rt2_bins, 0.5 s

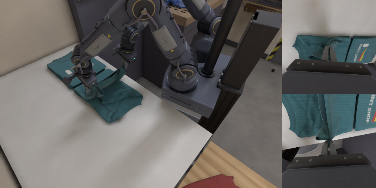R 383 204 169, 24 -5 -97, 95 -20 24, 5. L 437 443 169, 24 -5 -97, 95 -21 24, 3. Base. Camera -74 779 756, 34 -57 -75, -85 -52 0

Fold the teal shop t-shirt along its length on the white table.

0 136 132 128 128 128 128 240 137 132 128 128 128 128 253 121 125 128
